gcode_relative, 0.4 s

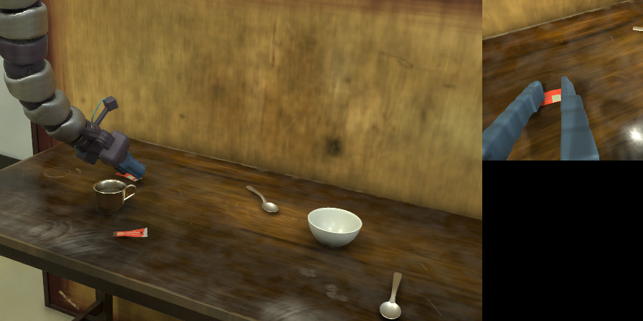R 552 470 21, 69 32 -65, 50 -86 10, 36. Camera 306 -834 592, 34 86 -37, 94 -34 6

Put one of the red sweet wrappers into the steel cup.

G91 G1 X0.4 Y0.7 Z4.3 A0.0 B0.0 C0.0 S36.2
